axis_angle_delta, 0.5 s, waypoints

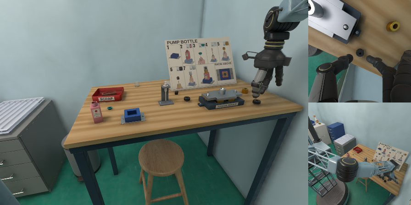R 706 536 67, -1 0 -100, 86 50 -1, 38, tips 0 -31 176, 30 122 159, 0 30 178, -30 124 157. Base. Camera 183 -10 338, 9 89 -45, 99 -12 -4

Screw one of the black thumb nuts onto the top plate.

position: 0.1 0.1 -2.9; rotation: 0.08 -0.46 0.88 1.0; gripper: 3.8; thumb: 0.0 0.1 0.0; index: 0.0 0.2 -0.2; middle: 0.0 -0.2 0.0; ring: 0.0 0.0 0.0
base: 0.0 0.0 0.0
